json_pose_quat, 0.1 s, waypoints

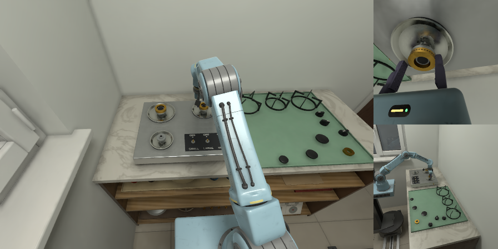R 695 79 969, -1 0 -100, 0 100 0, 62. Base. Camera 20 180 1541, 68 -4 -73, -5 -100 0
{"arm": {"position": [0.695, 0.079, 0.969], "rotation": [0.003, -0.002, -1.000, 0.002], "gripper": 0.062}, "base": [0.000, 0.000, 0.000]}

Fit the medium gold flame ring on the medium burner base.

{"arm": {"position": [0.695, 0.080, 0.973], "rotation": [0.002, 0.000, -1.000, -0.002]}}
